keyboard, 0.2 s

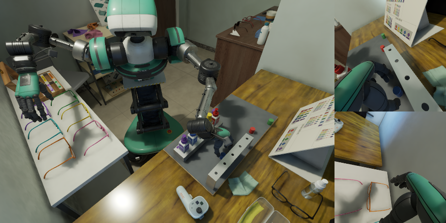R -495 429 481, 0 100 0, 21 0 -98, 96, tips 15 -12 123, 21 106 124, 4 106 125, -13 107 122, -28 104 102. L 205 638 397, 16 97 -20, -76 -1 -64, 47, tips 15 -16 124, 23 -77 125, 6 -78 126, -10 -40 66, -21 -39 60. Base. Camera 706, -4 70 71, 100 5 0

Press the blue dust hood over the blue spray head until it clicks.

L> d1 f14 s2 x10 thumb 0 -2 0 index 0 2 0 middle 0 3 0
